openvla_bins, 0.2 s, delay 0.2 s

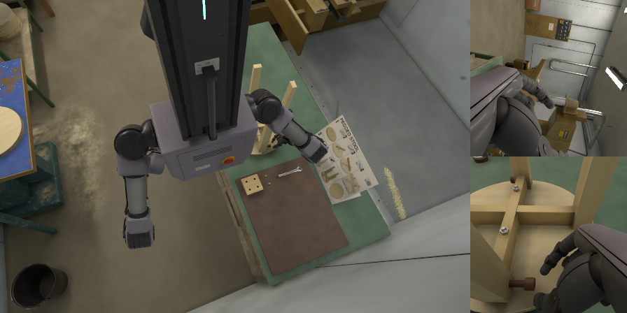R 235 -74 1663, -55 52 66, 3 -77 63, 13, tips 15 28 124, 22 66 125, 5 44 64, -12 42 57, -28 39 52. L -306 -177 1204, 53 -80 -29, 47 56 -68, 40, tips 15 -9 125, 24 -84 126, 5 -43 74, -11 -40 66, -27 -37 59. Base. Camera 2409, 5 -40 -92

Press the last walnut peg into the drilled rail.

129 128 127 126 128 129 103 128 122 128 129 134 128 128 128 131 128 128 129 128 128 129 128 128 128 128 128 128 107 128 128 128 128 128 128 128 128 128 128 128 128 128 128 128 128 128 128
